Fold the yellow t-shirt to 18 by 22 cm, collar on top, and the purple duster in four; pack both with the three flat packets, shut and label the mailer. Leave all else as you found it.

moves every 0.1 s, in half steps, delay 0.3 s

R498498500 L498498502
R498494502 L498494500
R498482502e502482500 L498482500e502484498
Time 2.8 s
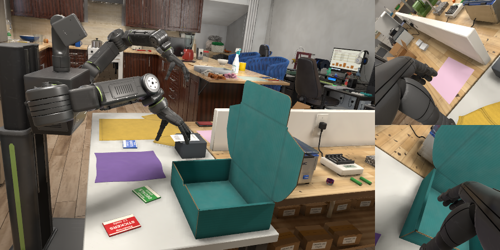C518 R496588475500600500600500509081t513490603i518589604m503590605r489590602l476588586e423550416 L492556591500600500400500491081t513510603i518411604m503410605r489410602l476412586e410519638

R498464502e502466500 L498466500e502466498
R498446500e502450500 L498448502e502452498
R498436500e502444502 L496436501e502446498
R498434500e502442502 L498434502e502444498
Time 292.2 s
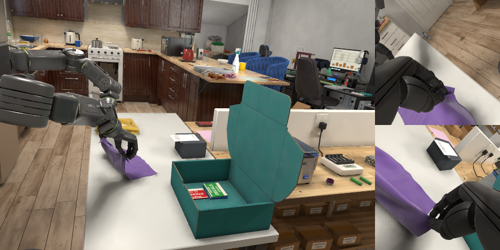C518 R457606473504600504571495571000t514538602i518551605m503547604r490544602l477546592e426540384 L426606515500600500487500599000t512458602i519454606m503457604r489461602l477459592e370543583

R525530519500518502500 L528526524
R525530519500516500500 L530526524
R527528519 L530526526
R527526521500506500500 L530524526
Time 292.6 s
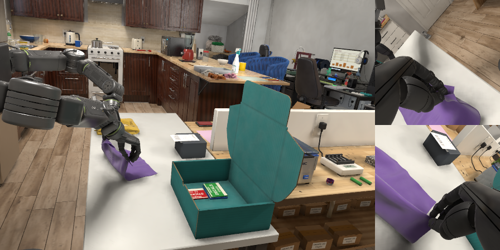C518 R460610475503600503576496565000t514538602i518551605m503547604r490544602l477546592e427542388 L429609517500600500488500599000t512458602i519454606m503457604r489461602l477459592e371544582

R527524521e513510539 L530526526
R525524521 L530526524
R525526519 L530528524
R523530517 L528530522
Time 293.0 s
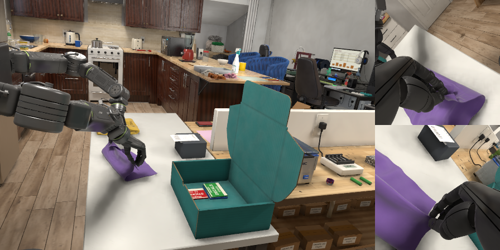C518 R465615479502600502580497560000t514538602i518551605m503548604r490544602l477546592e430545394 L435614522499600500488500599000t512458602i519454606m503457604r489461602l477459592e374548580

R521532516 L527532521
R519534516 L525534519
R518534514 L521534518
R516530511 L517532515
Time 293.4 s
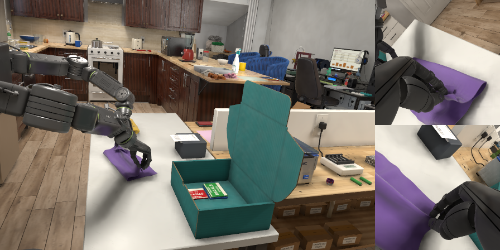C518 R469620482502600502580497560000t514538602i518551605m503548604r490544602l477546592e431548399 L440619526499600500488500599000t512458602i519454606m503457604r489461602l477459592e376552578

R511526508 L512526510
R507518505 L509518508
R504512503
hold
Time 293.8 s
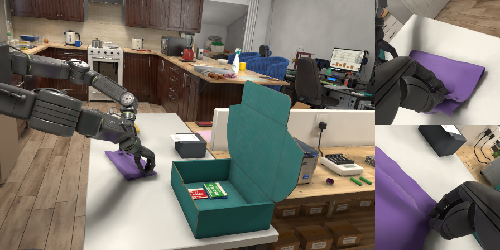C518 R472625485502600502580497560000t514538602i518551605m503548604r490544602l477546592e432551403 L444624528499600500488500599000t512458602i519454606m503457604r489461602l477459592e378556575

hold
L498500500
hold
hold
